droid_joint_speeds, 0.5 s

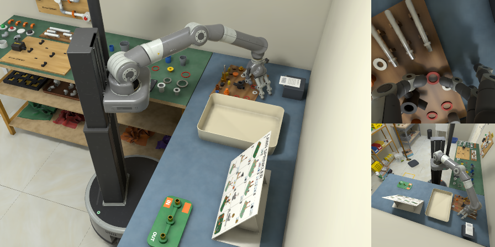R joints -32 77 -18 43 -2 73 53, 740 318 19, 2 -3 -100, 60 -80 4, 26, tips 0 -26 158, 30 102 173, 0 23 160, -30 102 173. Torso joints 828. Base. Camera 337 -1371 1413, 0 70 -71, 100 -1 0

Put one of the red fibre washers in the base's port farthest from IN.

[-0.01, -0.05, 0.00, 0.03, -0.01, 0.02, -0.01, 0.93, 0.000, 0.000, 0.000, 0.000, -0.002, 0.001, 0.000, 0.000, 0.000, 0.000, 0.000, 0.000, 0.000, 0.000, 0.000, 0.000]
